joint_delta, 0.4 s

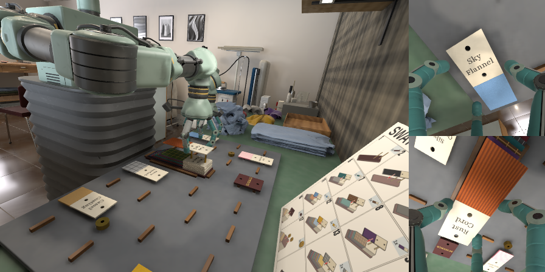R joints 82 11 -87 101 -135 114 143, 433 25 97, 0 0 -100, 0 100 0, 74, tips 0 -48 147, 37 22 146, -38 22 146. L joints 76 66 -93 132 -135 98 -54, 349 299 41, 0 0 -100, 0 -100 0, 92, tips 0 55 147, 47 -27 147, -47 -27 147. Torso joints 346. Base. Camera 693 -482 330, -39 86 -34, 90 44 8

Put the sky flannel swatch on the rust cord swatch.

R488500494497492490502485t500506499i498495499m502495499 L484496495493489486506501t500500500i500500500m500500500 B500500500
